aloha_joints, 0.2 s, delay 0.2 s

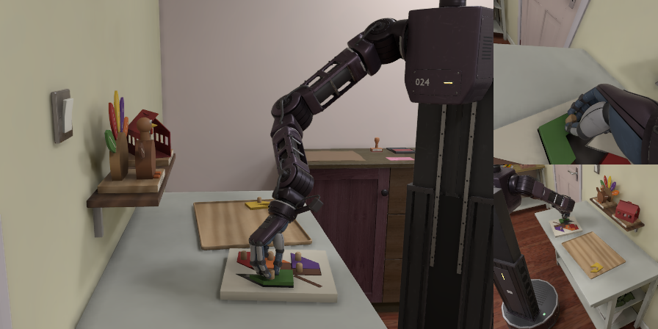R joints 46 35 -82 75 18 -45 92, 548 -153 49, 4 20 -98, 95 -32 -2, 10, tips 12 28 105, 20 51 105, 5 50 105, -8 34 54, -18 33 49. Torso joints 826. Base. Camera 1326 472 489, -73 -65 -21, -67 75 0
[0.796, 0.602, -1.431, 1.310, 0.313, -0.790, 1.605, 0.12, 0.012, 0.028, 0.105, 0.020, 0.051, 0.105, 0.005, 0.050, 0.105, -0.008, 0.034, 0.054, -0.018, 0.033, 0.049, 0.826, 0.000, 0.000, 0.000]

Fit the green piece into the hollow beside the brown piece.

[0.783, 0.584, -1.429, 1.271, 0.300, -0.765, 1.607, 0.07, 0.012, 0.032, 0.105, 0.020, 0.049, 0.105, 0.005, 0.049, 0.105, -0.008, 0.034, 0.054, -0.017, 0.033, 0.049, 0.826, 0.000, 0.000, 0.000]
